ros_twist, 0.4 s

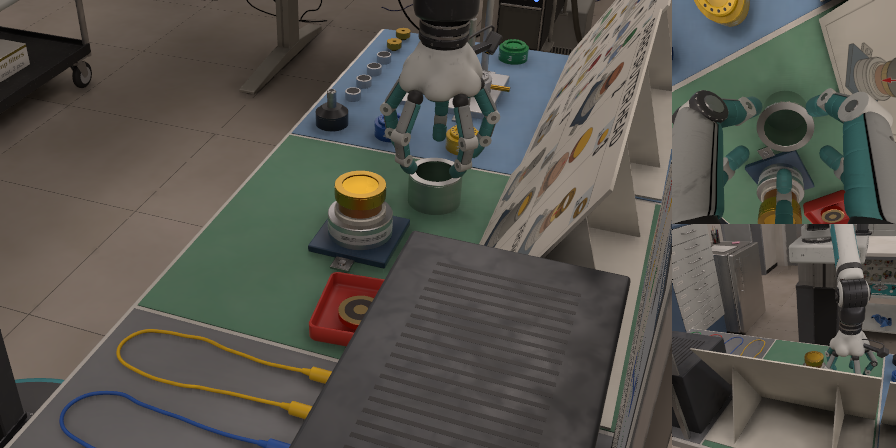R 687 213 77, 0 -1 -100, 15 -99 0, 80, tips 0 -48 147, 45 -15 146, 29 39 146, -28 39 146, -45 -14 146. Base. Camera 902 -790 664, -27 78 -57, 95 33 -1

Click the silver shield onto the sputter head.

twist: {linear: {x: 0.001, y: -0.003, z: -0.065}, angular: {x: 0.00, y: 0.00, z: 0.00}}
gripper: {position: 0.079}
thumb: {thumb_x: 0.000, thumb_y: 0.000, thumb_z: 0.000}
index: {index_x: 0.000, index_y: 0.000, index_z: 0.000}
middle: {middle_x: -0.004, middle_y: -0.002, middle_z: -0.001}
ring: {ring_x: 0.000, ring_y: 0.000, ring_z: 0.000}
little: {little_x: 0.000, little_y: 0.000, little_z: 0.000}
cmd_vel: {linear: {x: 0.000, y: 0.000}, angular: {z: 0.000}}
